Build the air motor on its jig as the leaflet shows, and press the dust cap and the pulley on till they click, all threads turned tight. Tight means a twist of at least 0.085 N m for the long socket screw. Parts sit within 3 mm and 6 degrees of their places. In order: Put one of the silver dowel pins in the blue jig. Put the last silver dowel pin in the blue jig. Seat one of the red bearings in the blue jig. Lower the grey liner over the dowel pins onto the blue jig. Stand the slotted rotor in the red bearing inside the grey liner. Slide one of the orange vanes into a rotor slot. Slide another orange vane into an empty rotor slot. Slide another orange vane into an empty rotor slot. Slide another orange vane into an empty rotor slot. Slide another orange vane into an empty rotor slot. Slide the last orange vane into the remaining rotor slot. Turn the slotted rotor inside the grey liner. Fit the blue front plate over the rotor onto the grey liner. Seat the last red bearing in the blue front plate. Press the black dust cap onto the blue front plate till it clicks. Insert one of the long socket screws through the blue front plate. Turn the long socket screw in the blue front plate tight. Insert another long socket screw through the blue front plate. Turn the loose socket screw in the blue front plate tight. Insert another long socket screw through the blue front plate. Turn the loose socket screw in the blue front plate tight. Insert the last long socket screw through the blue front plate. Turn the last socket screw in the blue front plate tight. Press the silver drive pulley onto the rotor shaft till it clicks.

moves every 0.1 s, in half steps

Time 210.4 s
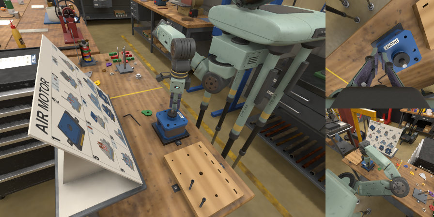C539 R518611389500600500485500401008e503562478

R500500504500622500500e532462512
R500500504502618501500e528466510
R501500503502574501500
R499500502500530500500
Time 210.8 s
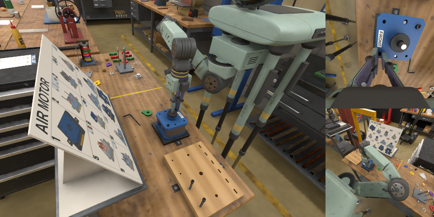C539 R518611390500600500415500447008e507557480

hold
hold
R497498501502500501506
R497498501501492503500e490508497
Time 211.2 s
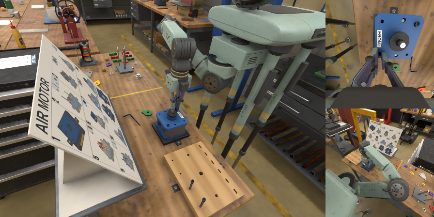C539 R518611390501600500413500450008e508557480

R497498496499452502500
R501502494500410500500
R501502494500390500500
R505502496500386500500
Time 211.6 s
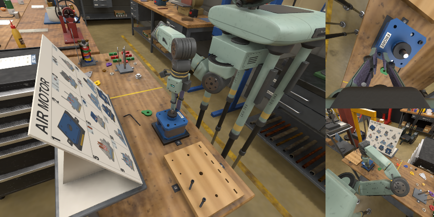C539 R518611389500600500450500413014e500566477

R504500497500384500500e469544477
R503500499502384501500e489512487
R503500499502386501500e501492498
R502500501500386500500e504494502
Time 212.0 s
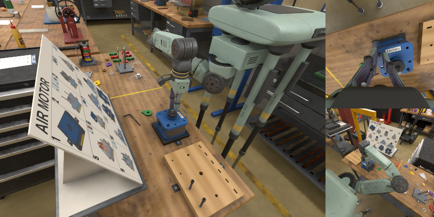C539 R519611389500600500530500405014e496571474

R500500500500384500500e496506498
R500500500500384500500e498504499
R500500500500384500500e500500500
R500500500500386500500e502498501
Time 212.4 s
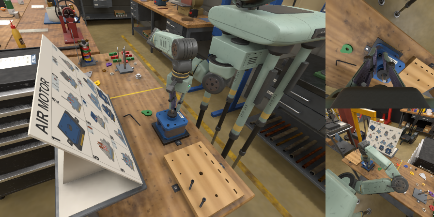C539 R519611389500600500591500458014e496572474

R500500500500384500500e504494502
R500500500500384500500e502496501
R500500500500384500500e496506498
R500500500500384500500e496504498
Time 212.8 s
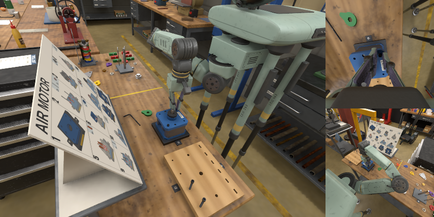C539 R519611389500600500592500540014e496572474

R500500500500386500500e500500500
R500500500500386500500e502496501
R500500500500384500500e504496502
R500500500500384500500e502496501
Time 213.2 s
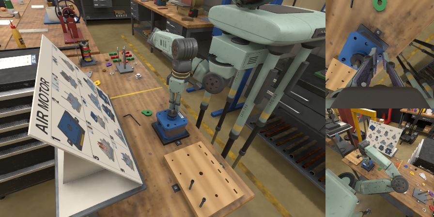C539 R519611389500600500534500594014e496571474

R502500501500382500500e496506498
R502500501500384500500e498502499
R503500504500386500500e500504500
R502500505500386500500e504500502
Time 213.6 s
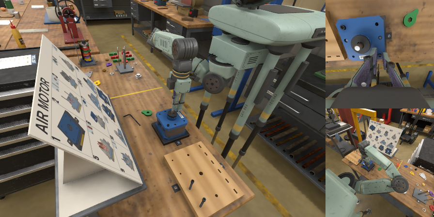C539 R519611389500600500463500593014e496572474

R502500505500384500500e505498507
R500498504500392500500e503500506
R500498504500430500500e501502503
R499500502500472500500
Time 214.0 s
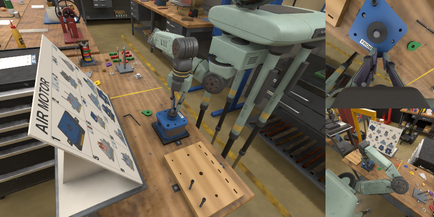C539 R519611390500600500407500537014e496572475

hold
hold
R500500500500508500493
R503500499500522500500
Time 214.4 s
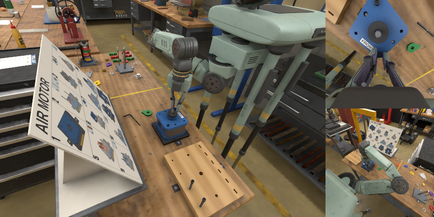C539 R519611390500600500407500537014e496572475

R503500499500560500500e528456515
R504500497500598500500
R505500496500618500500e540440514
R503500495500624500497e515472501
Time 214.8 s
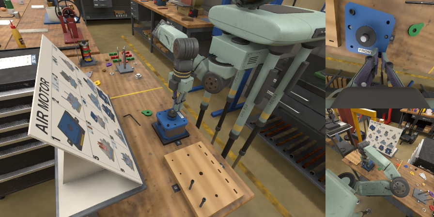C539 R520611390500600500443500582008e503562478

R503500495500626500500e499494493
R501500494500622500500e491504491
R499500493500622500500e493502492
R499500493500622500500e491506491
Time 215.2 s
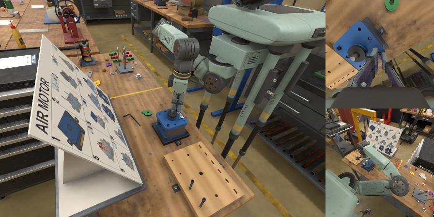C539 R520611389500600500528500596008e502561476

R497500494500624500500e493506492
R497500494500626500500e496502495
R494500495499624502500e495504497
R494500495499622502500e495506497
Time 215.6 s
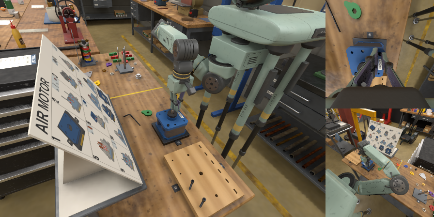C539 R520611388500600501592500539008e501562475

R493500496497624501500e499504502
R492500498497622501500e503500504
R491500500500626500500e504498505
R493500501500626500500e504498505
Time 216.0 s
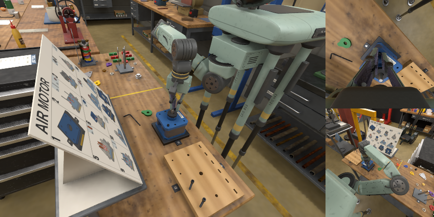C539 R519611388501600500588500452008e501562476

R493500501499622502500e503502508
R494500503499622502500e502504505
R495500504499624502500e503504504
R495500504499624502500e503502506
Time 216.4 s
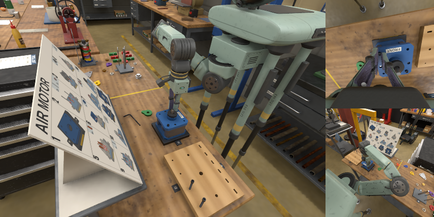C539 R518612389501600500519500402008e502563477

R497500505499624502500e513490509
R500500504500618500500e513488509
R501500503500574500500e509492505
R500500500500530500500
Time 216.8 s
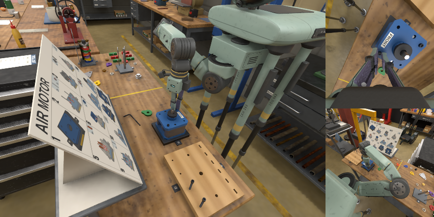C539 R518611390500600500447500415009e504561479

hold
hold
hold
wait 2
R500500500500516500500
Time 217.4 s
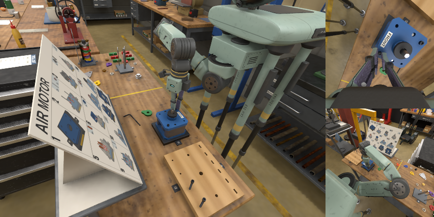C539 R518611390500600500444500417009e504561479

R500500500500534500500e512484504
R500500500500542500500e500500500
R500500500500540500500e496506500
R500500500500540500504
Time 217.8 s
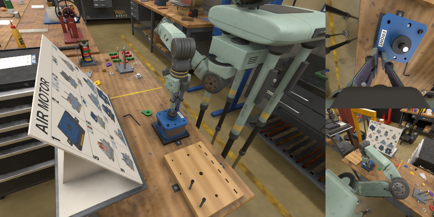C539 R518612390501600500422501437008e505560479

R500500500499538502500
R501500498499526502500
hold
hold
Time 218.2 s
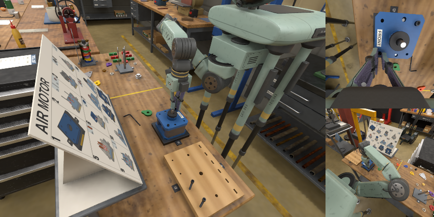C539 R518612390500600500414500450008e508556480

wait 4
R498500499500500500510
R498500499500500500508
hold
hold
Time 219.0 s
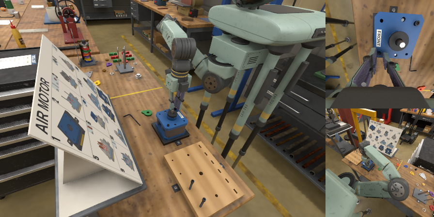C539 R518612390500600500413500450016e508556480

R500492500
R500480500
R500456496500496500500e499494493
R501430489500488500500e496488482
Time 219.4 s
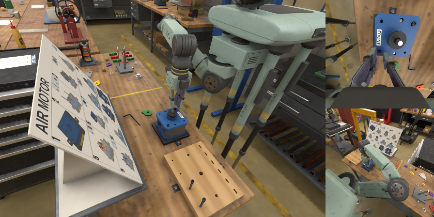C539 R518607390500600500414500449016e508556479

R505426464500466500500e477484454
R509446430500436500500e451488413
R513476403500412500500e432504383
R514502392500402500500e429520368
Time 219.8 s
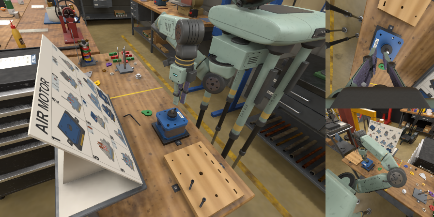C539 R520596378500600500440500420016e500554464

R515514390500396500500
R516520388500396500500
R515520390500398500500
R515520390497396501500e472546368
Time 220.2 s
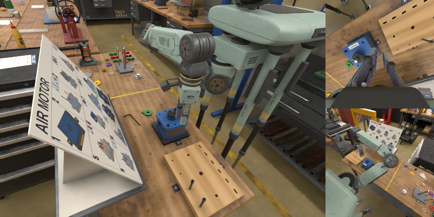C539 R523599355500600501511501401016e489560435

R515518390497398501500
R516520388497396501500
R516520388497396501500e510528386
R515520390498396499500e522512398
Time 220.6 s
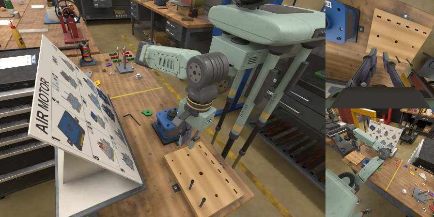C539 R526603332500600501575500434016e488568409

R513520394497400501500e527512406
R513522398497406501500
R510532420497424501500
R506546454497458501500e510508472
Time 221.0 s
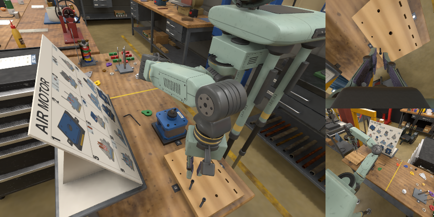C539 R528607312500600501600500493016e493572391

R502548483497482501500e500498500
R499534497e496500507
R498520499e495506504
R498510499e497502505
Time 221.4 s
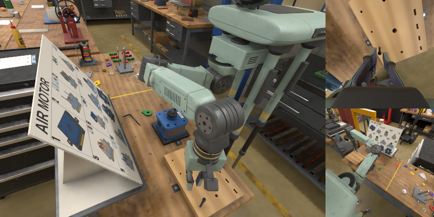C539 R529615310500600500600500501016e493572391

Re499500502
hold
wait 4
R500500500500500500491
hold
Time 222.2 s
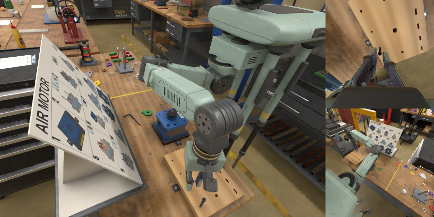C539 R528615310500600500600500500016e493572391

hold
hold
R500500500500500500497
hold
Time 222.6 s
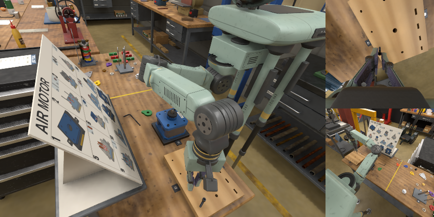C539 R529615310500600500600500500008e493572391

hold
hold
R500492500
R500480500
